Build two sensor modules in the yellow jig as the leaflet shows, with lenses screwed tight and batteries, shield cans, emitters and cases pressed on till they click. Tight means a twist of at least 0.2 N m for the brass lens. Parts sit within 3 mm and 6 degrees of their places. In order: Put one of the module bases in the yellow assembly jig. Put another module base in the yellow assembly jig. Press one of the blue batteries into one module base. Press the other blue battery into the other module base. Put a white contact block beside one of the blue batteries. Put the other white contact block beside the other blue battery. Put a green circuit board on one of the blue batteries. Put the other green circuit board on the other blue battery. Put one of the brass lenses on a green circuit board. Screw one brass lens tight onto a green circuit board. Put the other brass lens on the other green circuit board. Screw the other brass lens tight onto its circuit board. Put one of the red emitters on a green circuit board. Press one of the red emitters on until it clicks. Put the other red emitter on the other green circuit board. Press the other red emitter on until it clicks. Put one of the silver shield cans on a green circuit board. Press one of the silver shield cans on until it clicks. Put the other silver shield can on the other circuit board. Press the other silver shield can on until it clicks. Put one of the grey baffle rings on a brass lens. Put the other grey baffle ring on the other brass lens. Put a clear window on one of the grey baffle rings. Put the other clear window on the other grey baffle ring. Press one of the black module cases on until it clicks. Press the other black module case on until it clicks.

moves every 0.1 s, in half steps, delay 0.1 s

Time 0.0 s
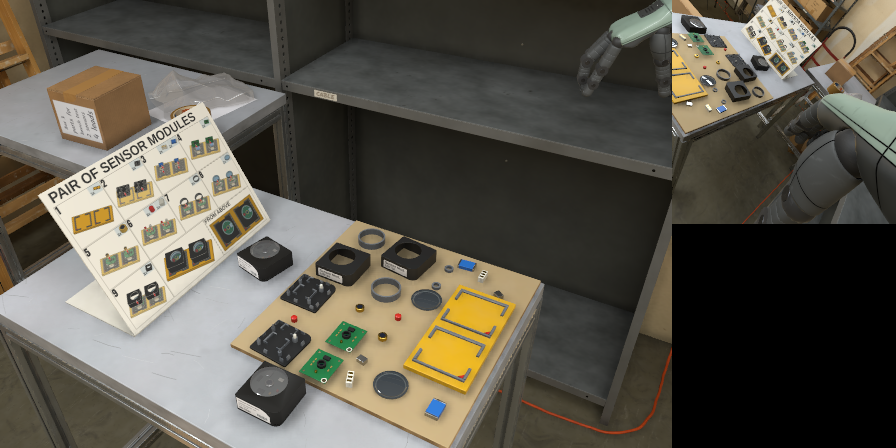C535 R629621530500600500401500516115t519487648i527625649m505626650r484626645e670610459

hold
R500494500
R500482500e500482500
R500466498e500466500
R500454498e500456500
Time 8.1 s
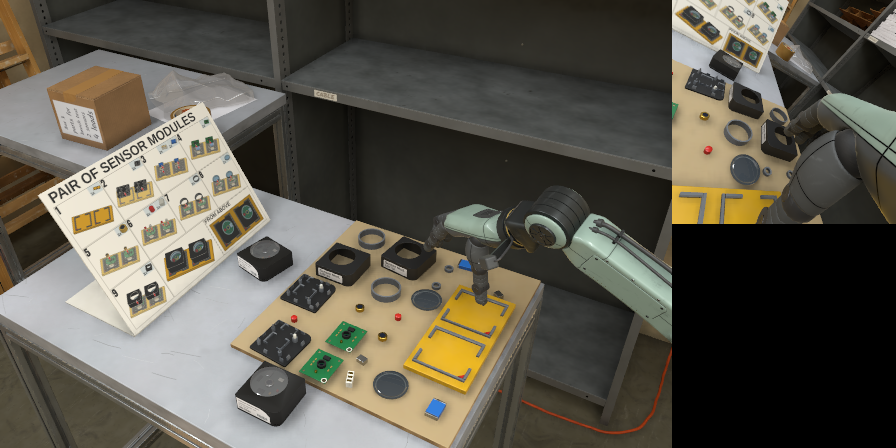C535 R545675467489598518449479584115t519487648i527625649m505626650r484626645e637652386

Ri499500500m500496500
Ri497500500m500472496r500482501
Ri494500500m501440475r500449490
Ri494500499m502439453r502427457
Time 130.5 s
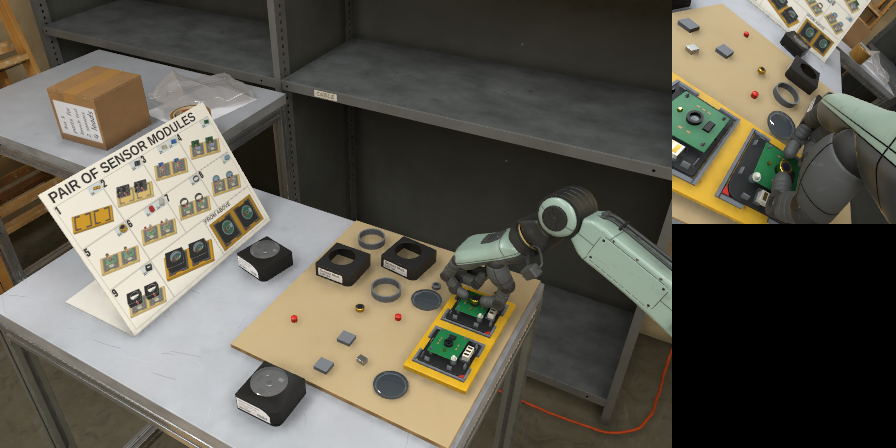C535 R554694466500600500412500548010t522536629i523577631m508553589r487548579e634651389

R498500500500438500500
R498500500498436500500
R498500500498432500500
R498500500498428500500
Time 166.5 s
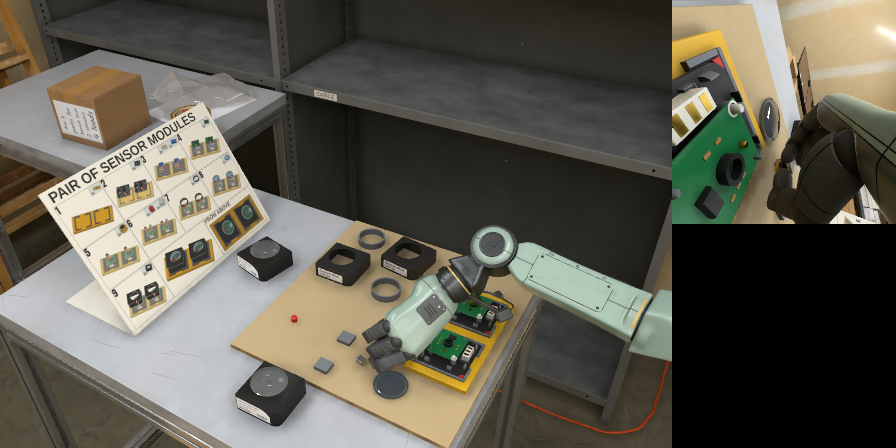C535 R509695439439574528449491414002t522540629i524569631m508552584r486549575e623650397

R526462504491494482500t500505498i500496498r500500499
R534476504489494474500
R538490505488492468500t501506498i501495498m500500498r500500498
R539498507488492468500
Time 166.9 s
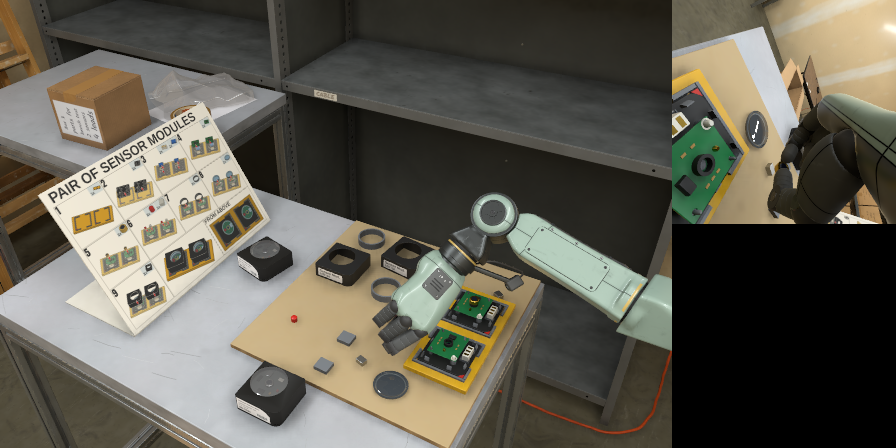C535 R515688439451584521451493413001t522540629i524569631m508552583r486549574e620649400

R540502505488492468500t501507497i501493497m500501498r500501498
R542502504488490466500
R542500504490490465500t501509496i502492496m500501498r500501498
R540500505490492465500
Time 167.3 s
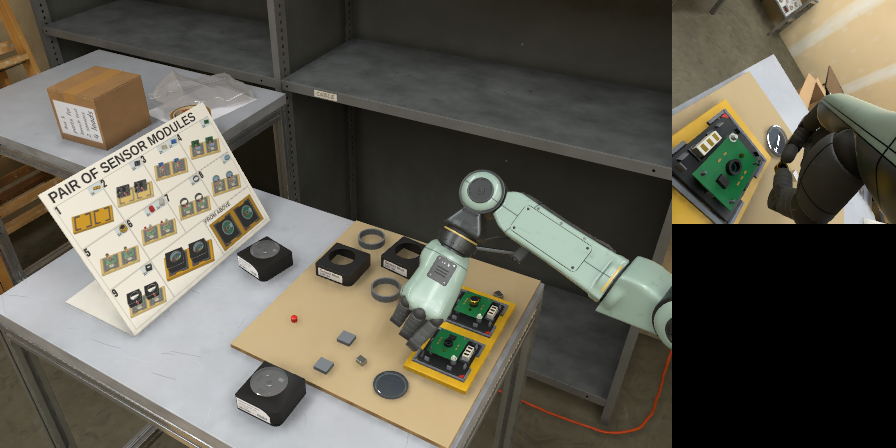C535 R526689440471595510456496410002t522541629i524569631m508553581r486550572e614647406

R540502505490492465500t502510495i502491495m500500497r500501498
R538502505490492469500
R532502505493494473500t501511495i501489495m500500498r500501498
R521504503495496481500
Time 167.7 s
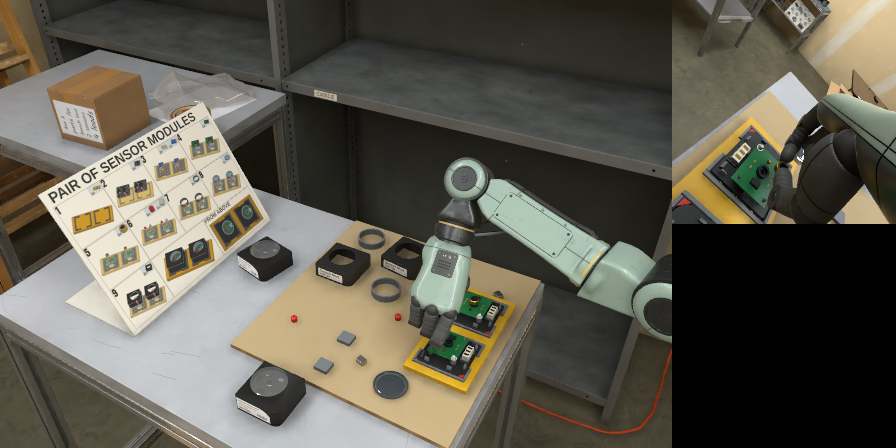C535 R536689441496600502461500408002t522541629i525569631m508553578r486551569e608644412

R510510500
R504510499499498496500i502489494m500500498r500500499
hold
hold
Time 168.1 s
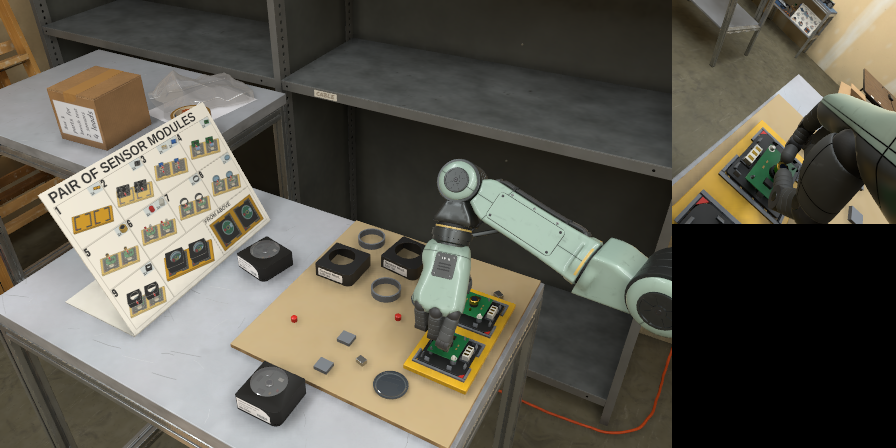C535 R538691441500600500463500407002t522541629i524569632m508554576r486552568e607643413

R500504498
R499508496
R500510498
R500512498
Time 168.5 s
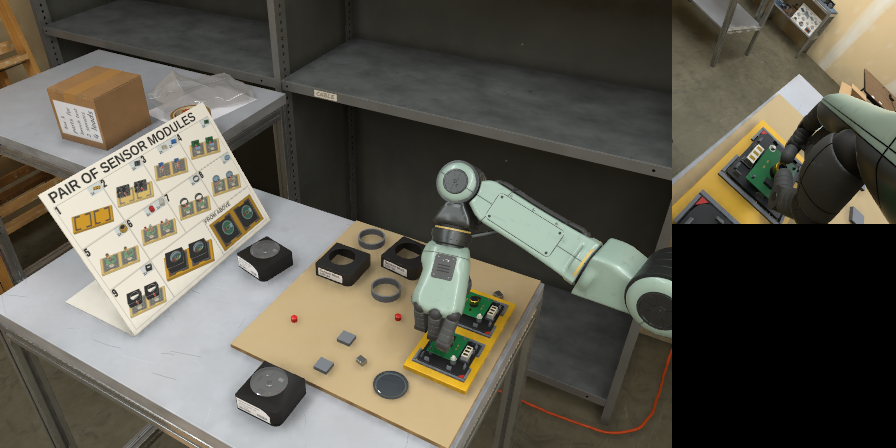C535 R537691440500600500463500407001t521541629i524568631m508554576r486552568e607643413

hold
hold
R500512500500508500500
R500512500500518500500
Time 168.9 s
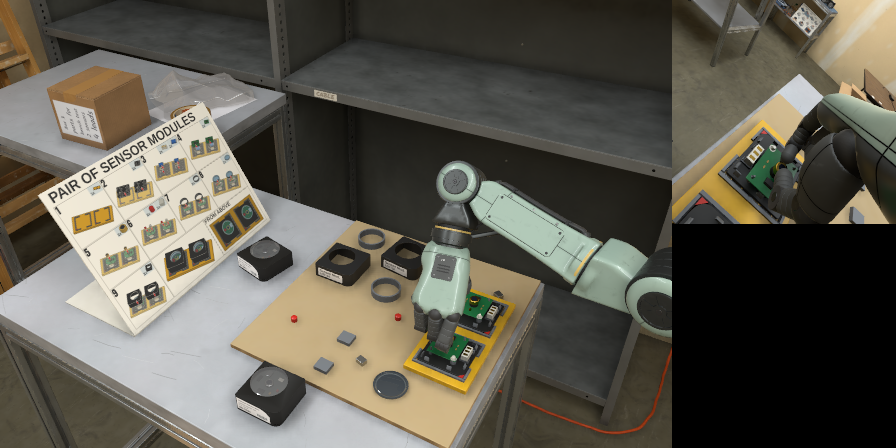C535 R537692440500600500462500408002t521540629i524568631m508554576r486552568e607643413

R500512500500530500500
R500512500500544500500
R500512502500560500500
R502512501498570500500t503512495
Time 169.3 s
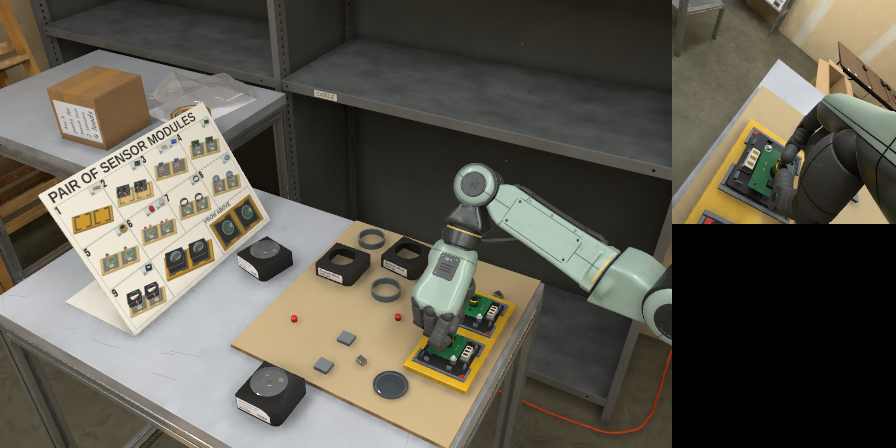C535 R537692441500600501438501421002t521540629i524568631m508554576r486552568e612646410

R502512501498576500500
R502512501500578500500
R502512500502578500500
R504512499500576500500
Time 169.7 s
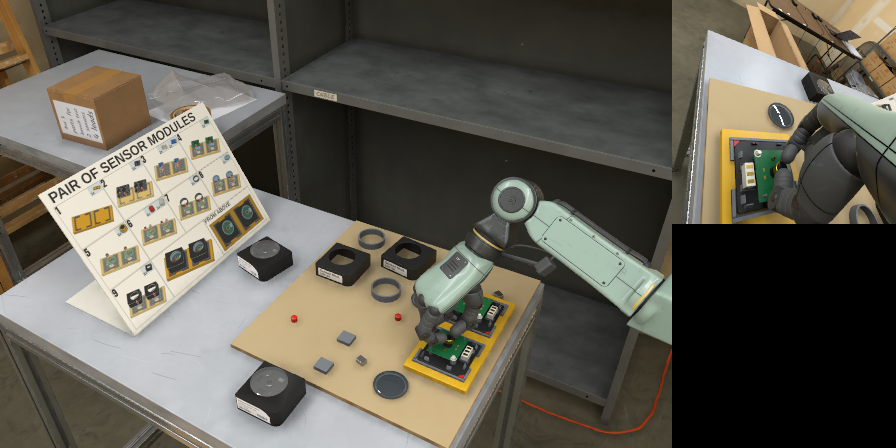C535 R538692441500600500405500468002t522540629i524568631m508554576r486552568e623650399

R504512499500572500500
R504512499500566500500
R504510499502562500500
R503512497502560500500
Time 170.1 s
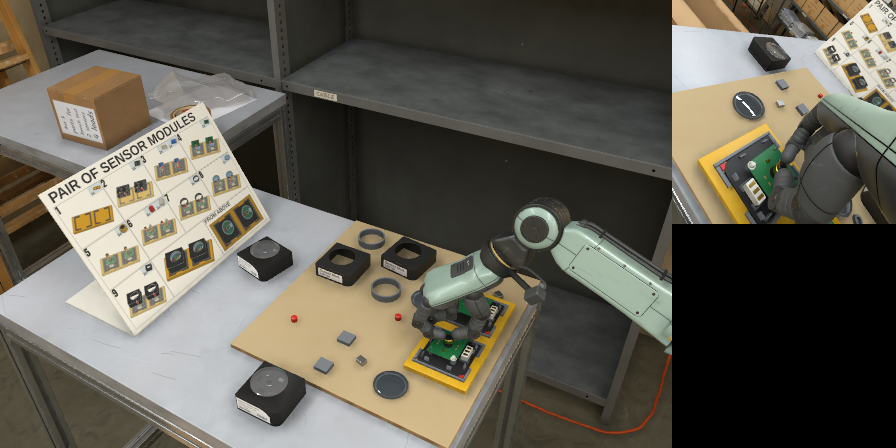C535 R538692442500600499402500520002t522540629i524569631m508554576r486552568e633651389

R503512497500558500500
R503512497500556500500
R503512497502558500500
R501512498502558500500
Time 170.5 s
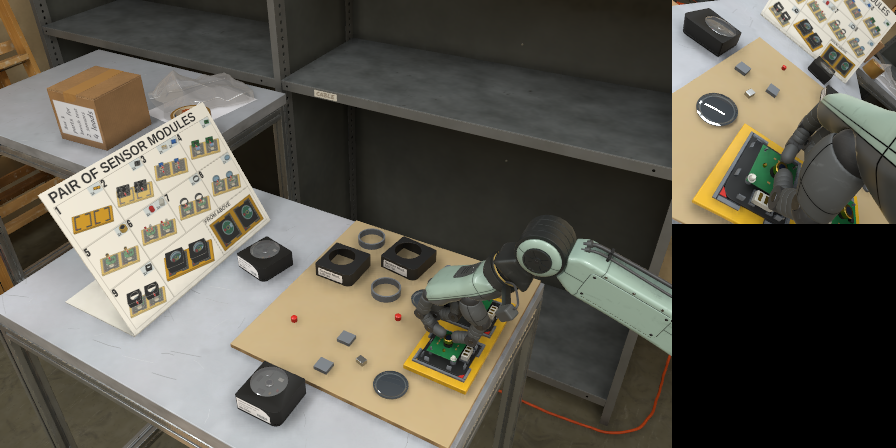C535 R539692442500600500420500560002t522540629i524569631m508554576r486552568e638652385

R501512498500558498500
R501512498500558498500
R501512498500562498500
R501512498500566498500
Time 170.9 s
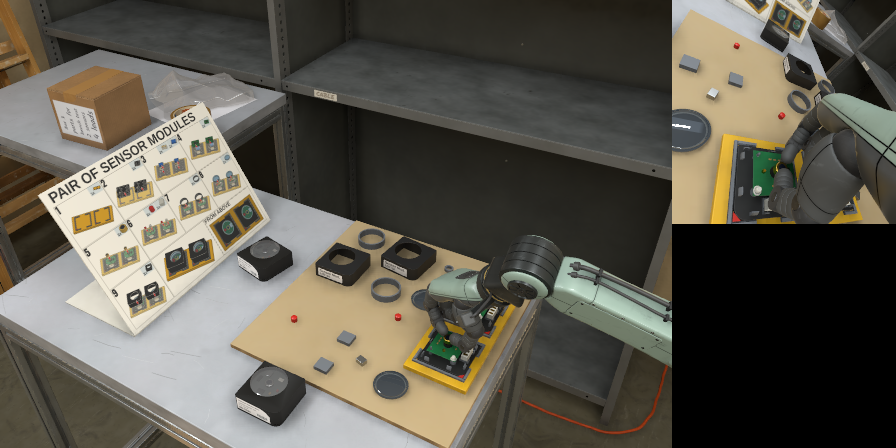C535 R539692441499600500460500592002t522540629i524569631m508554576r486552568e635652387

R501512498500570498500
R501512496500574498500
R501512496500576498500
R500512498500578498500
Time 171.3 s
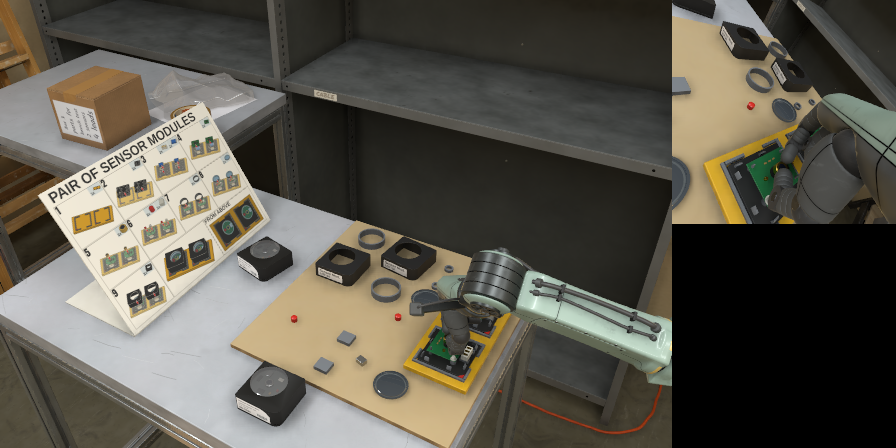C535 R539692441499600500508500600002t522540629i524569631m508554576r486552568e626651389

R500510498499570496500
R500510498499552496500
R500510498500534498500
R500510500500516498500
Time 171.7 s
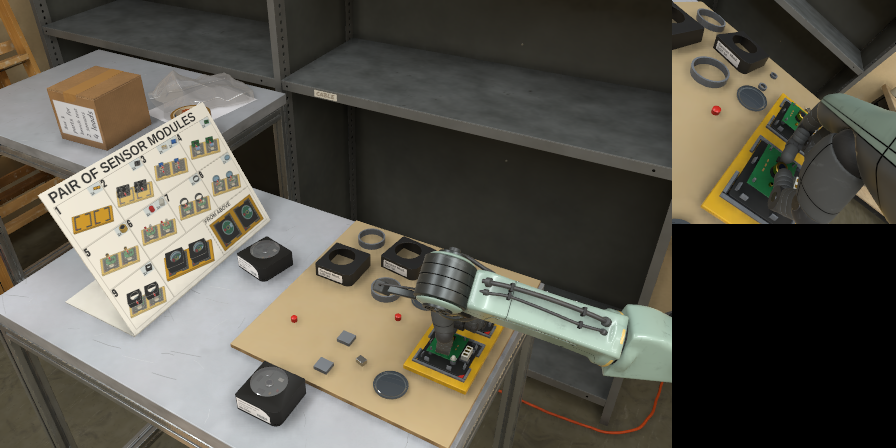C535 R540692440499600501551500586002t521540629i524569631m508554576r486552568e611648392

hold
hold
Rt502507498i501495498
R500510500498496499500t500501500i500499500
R500510500500482498500t500499500i500501500
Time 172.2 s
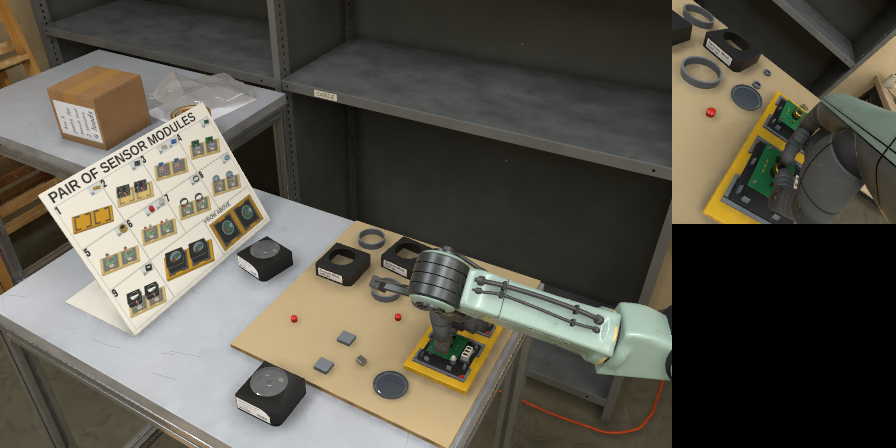C535 R540692440500600501554500584002t522540629i524569631m508554576r486552568e609648392

R498510500500466500500
R500506502500446500500t500498500i500501500
R500504502500430500500i500501500
R500502502500424500500t500495501i499505500
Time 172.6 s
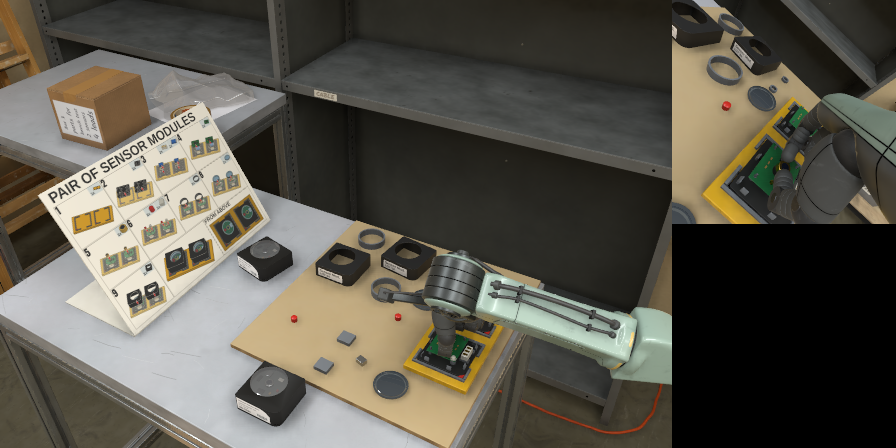C535 R539693441500600500532500595004t522539628i524570631m508554576r486552568e616649391

R500500502500424502500t500494501i499508500m500499506r500498505
R500500502500426502500t500497500m500498509r500497508
R499500502500430502500t501500500i500502500m500499510r500497508
R499498502500434502500t501502500m500500507r500499506
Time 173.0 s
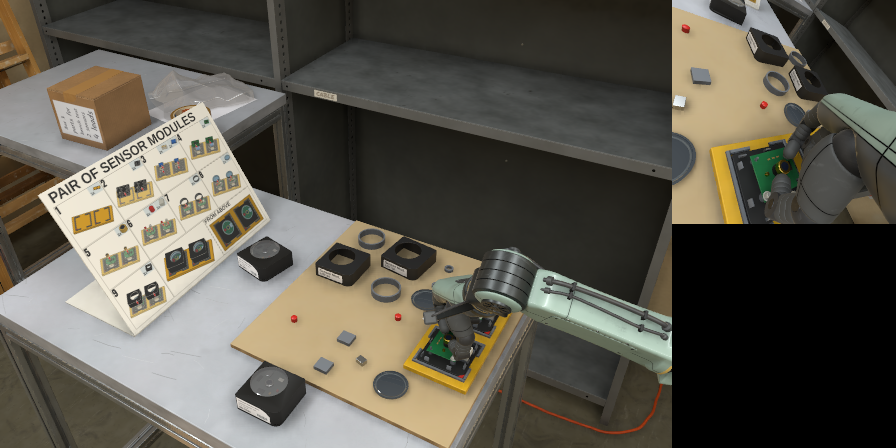C535 R539693441501600500469501595012t522534629i523578631m508552583r486549574e634652387

R498498500501438504500m500501505r500500504
R498498500501440504500
R498500500500442502500t500501500
R499498502500444502500
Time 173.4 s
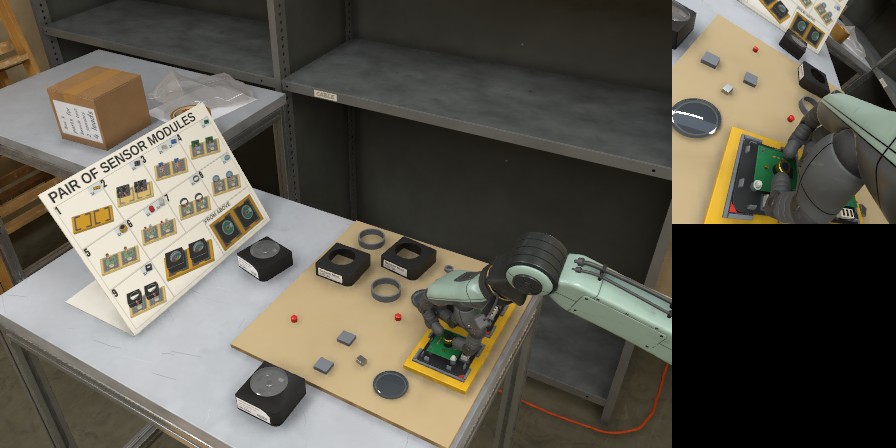C535 R539693441501600500433500574010t522535629i524577631m508552589r486548579e638652385

R498500500499444502500
R498500500498444500500
R498498500500444500500
R498498500500442500500
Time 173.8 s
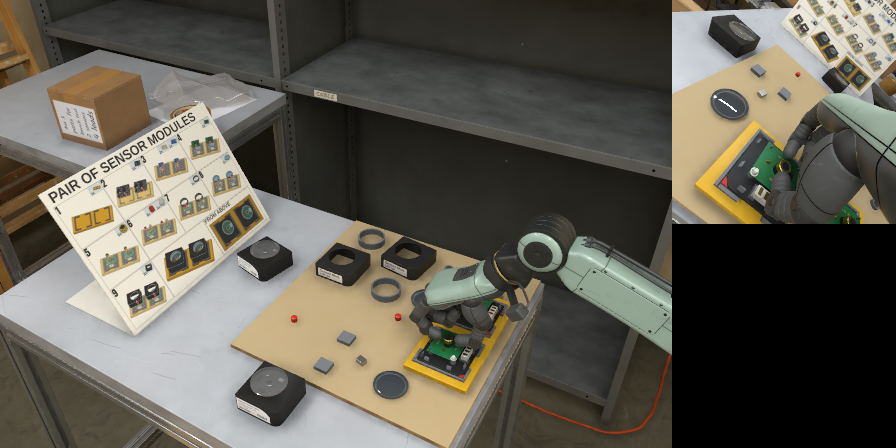C535 R538693441501600500406500534010t522536629i524577631m508553589r486548579e636652386

R498500500500438500500r500500501
R496500501498436500500
R498500499498430500500
R498500499500424500500
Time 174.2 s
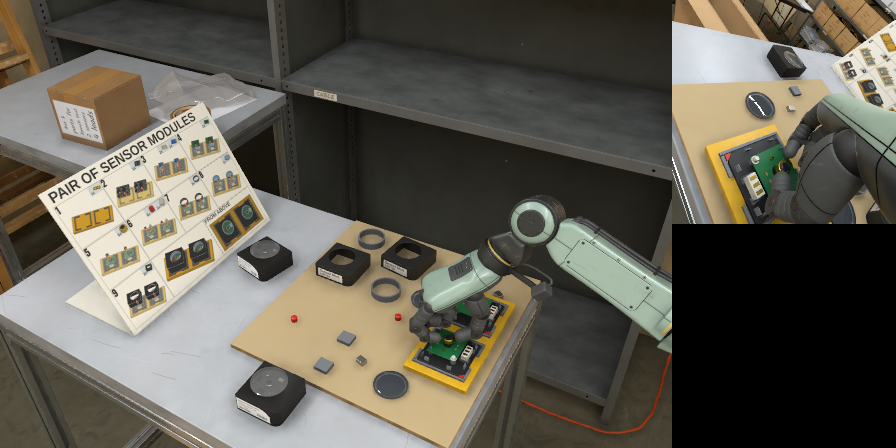C535 R538693441500600501400500493010t522536629i524577631m508553589r486548580e630651392

R498500500500424498500
R500500498498428499500
R500498498498444499500
R500498500500462498500
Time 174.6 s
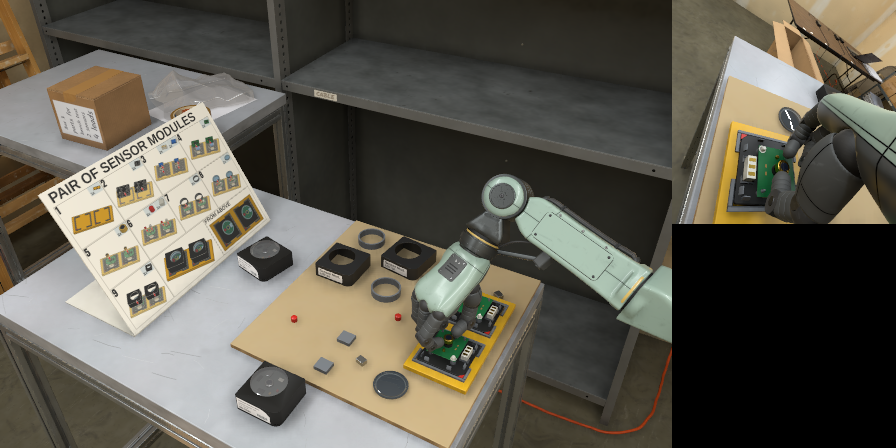C535 R537693441499600501420500440009t522536629i524577631m508553589r486548580e619649403

R500500500500482498500
hold
hold
hold
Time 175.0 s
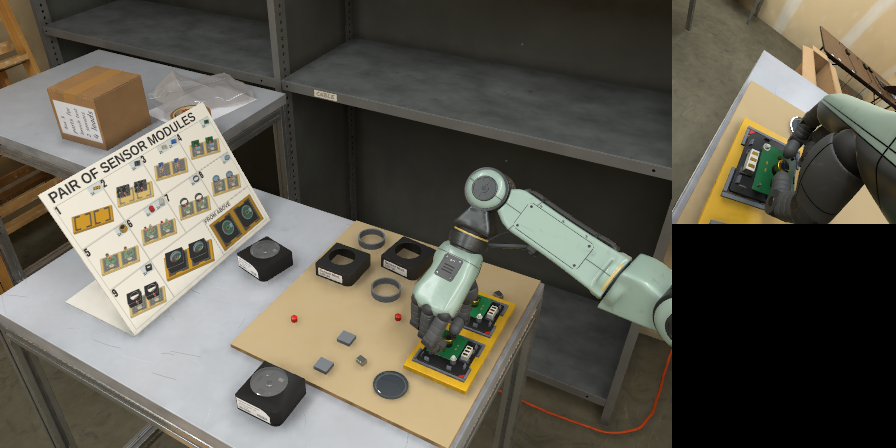C535 R537693441499600500432500427009t522536629i524577631m508553589r486548580e615647407

R500500500t500502500i500497500
Rt500504500i501495500
Ri501495500
R500500500500502500500i501495500
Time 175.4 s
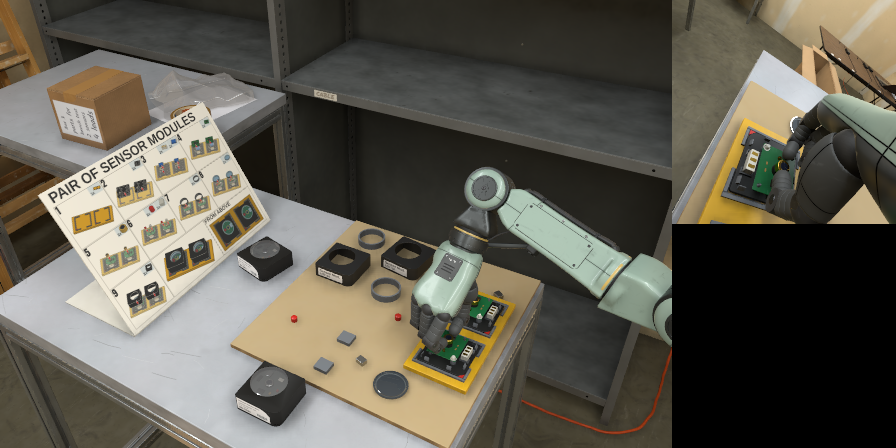C535 R537693441500600500432500427005t522539629i524573631m508553589r486548580e615647407

Rt500502500i500495500
R500500500500502500500t500497500i500495500
Rt500500498i500498498r500500499
R500500500500504500500t501505497i501496497m500500497r500500497
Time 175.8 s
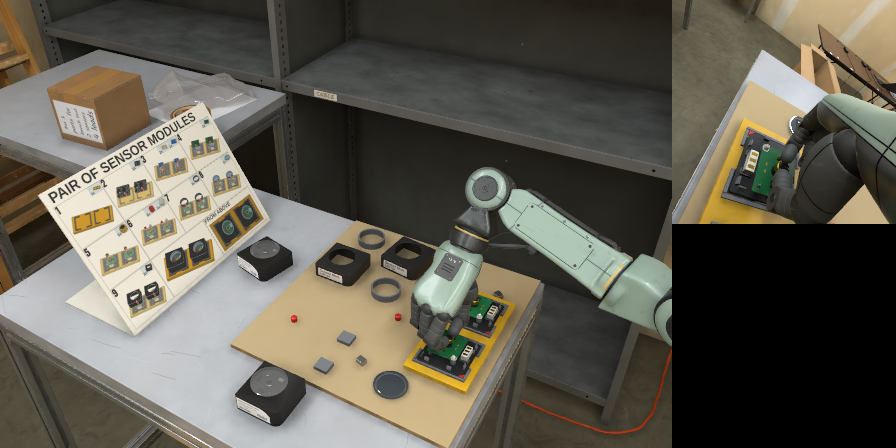C535 R537692441500600500431500428003t522538629i524569631m508553589r486548580e615647407

R500500500500516500500t501511495i501493495m500500496r500500496
R502500500500532500500r500500496
R502500500500552500500t501511496i502491496m500500496r500500497
R502500501500570500500m500500496r500500497
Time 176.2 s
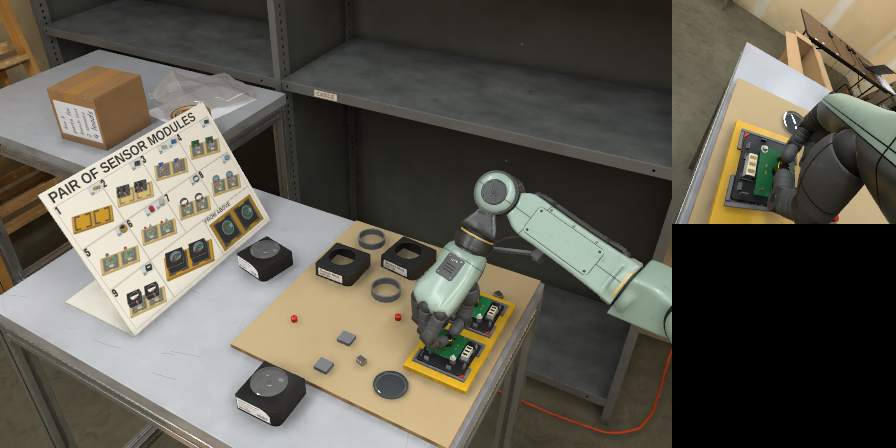C535 R537693441500600500419500442002t522540628i524569630m508553585r486549575e618648404

R502500501500576500500m500500496r500501497
R502502500502576500500i501490495m500500496r500501497
R502502500502572500500m500500496r500501497
R504502499502566501500
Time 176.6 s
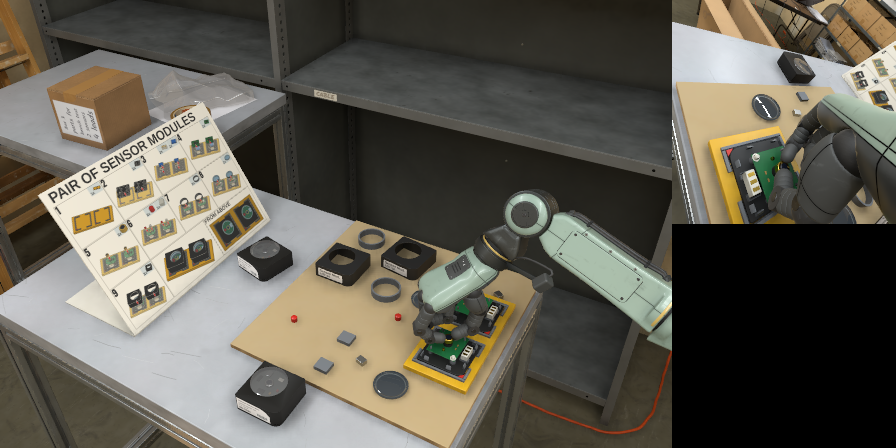C535 R538693441501600500400501495002t521540629i524569631m508553580r486550572e629651393

R502502500502562501500m500501497r500501497
R502502500502560500500
R502502500500558500500
R502502500500556500500r500501499
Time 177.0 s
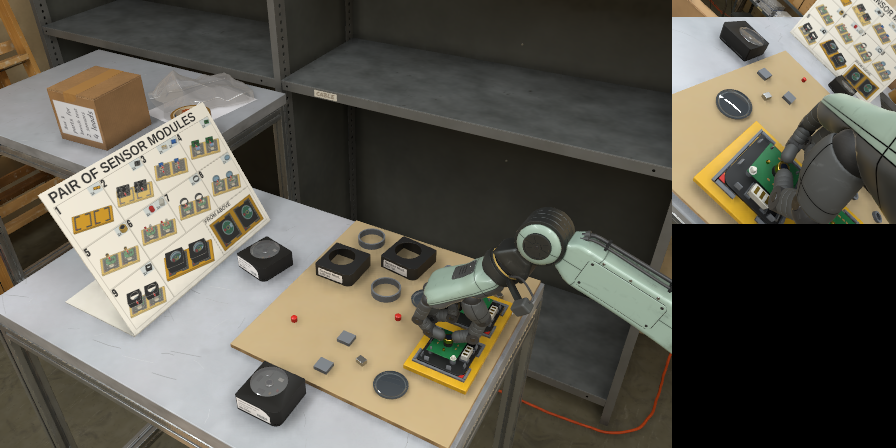C535 R538693442500600500409500541002t521540629i524569631m508554576r486551568e636652386

R502502500502554500500
R501502498502556500500
R503502497502558500500
R501502498500558500500
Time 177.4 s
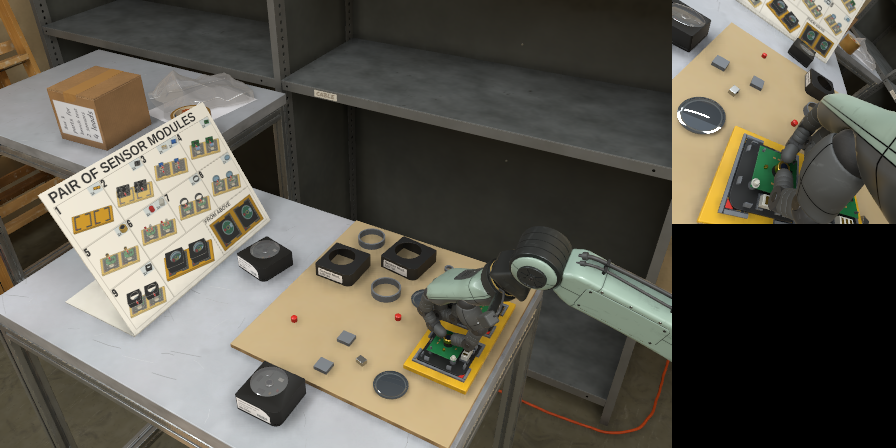C535 R539692441500600500435500576002t521540629i524569631m508554576r486551568e638652385

R501502498500560498500
R501502498500564498500
R501502498500570498500
R501502498500574498500
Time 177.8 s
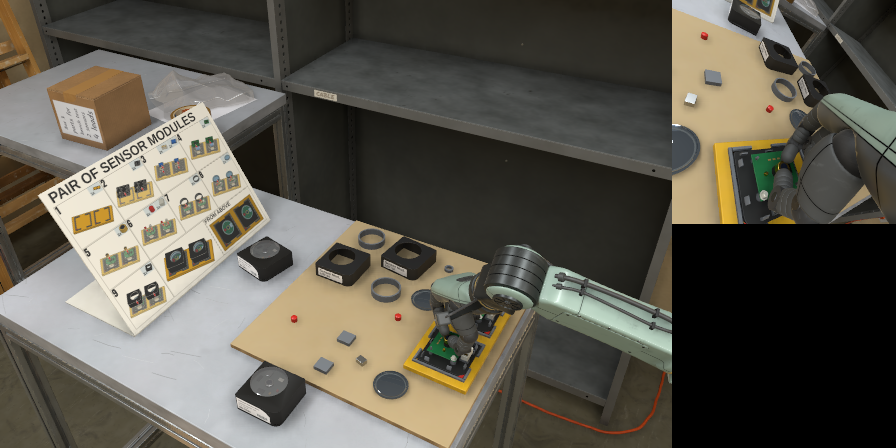C535 R539692441499600500485500599002t522540629i524569631m508554576r486551568e630651388

R501502498500576498500
R500502498500576498500
R500502498500570498500
R500502498500554498500
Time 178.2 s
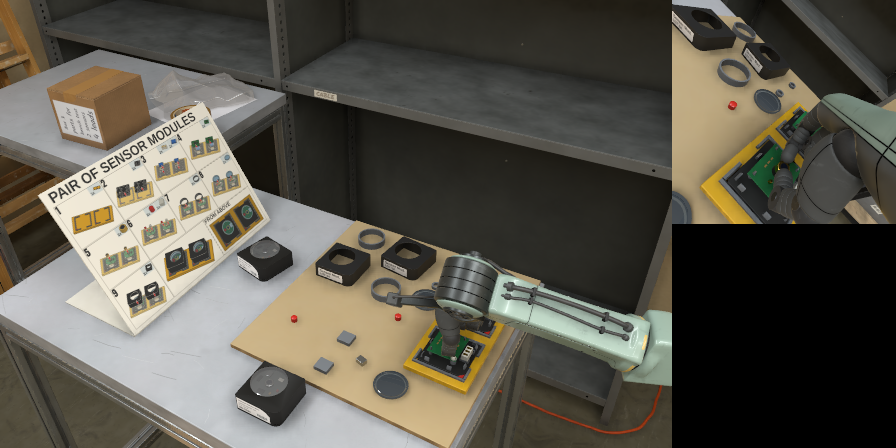C535 R539693441499600501541499591002t522540629i524569631m508554576r486551568e614649391

R500502498498534499500
R500502498498516499500
hold
hold
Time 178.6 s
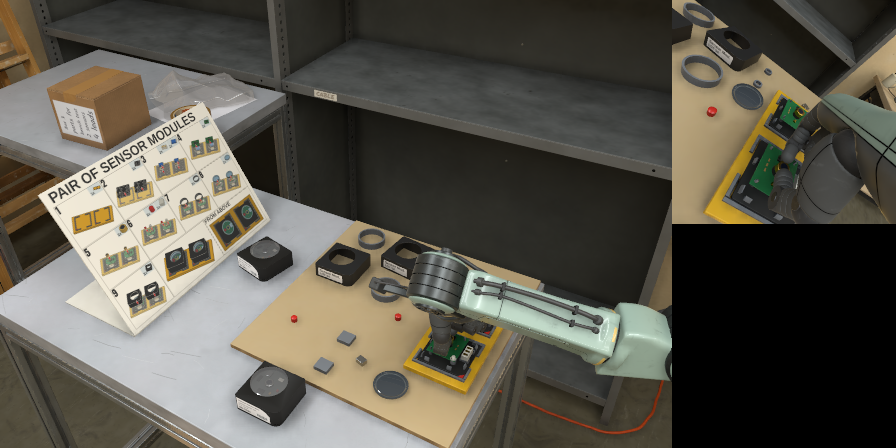C535 R539693441500600501555500583002t522540629i524569631m508554576r486551568e609648392

Rt501506498i501494497
R500502500500496500500t500501500i500499500
R500502500500482500500t500499500i500501500
R500502500500466500500
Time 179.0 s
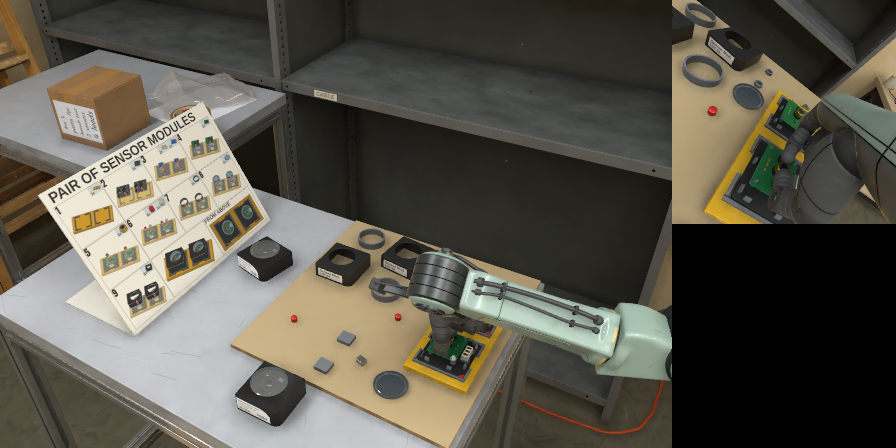C535 R539693441500600501552499585003t522540629i524569631m508554576r486551568e609648392

R500502502500446500500t500498500i500501500
R500502502500430500500t500498500i500501500
R500500502500422500500t500495500i499504500
R499500502500422502500t500495500i499507499m500499505r500498505
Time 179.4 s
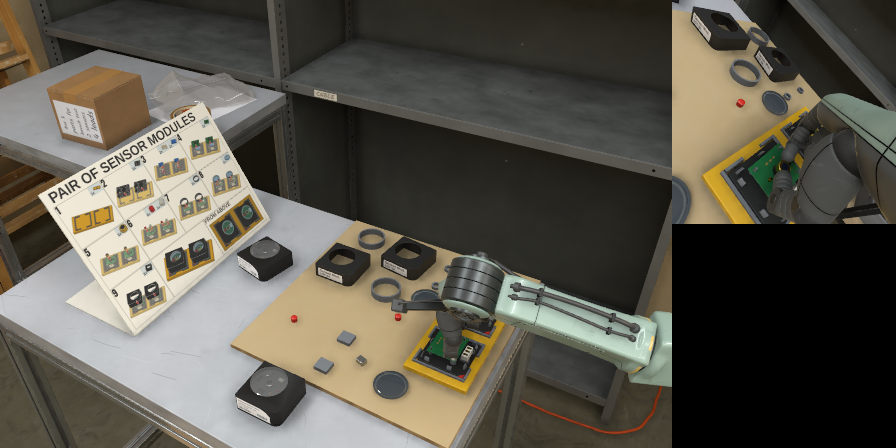C535 R539693441501600500511500599006t522538629i524571631m508554576r486551568e620650390

R499498502500426502500t500498500m500500507r500499506
R499498502500430502500t501501500i500502500m500500507r500499506
R499498502500434502500m500500507r500499506
R499498502500438502500m500499506r500499505
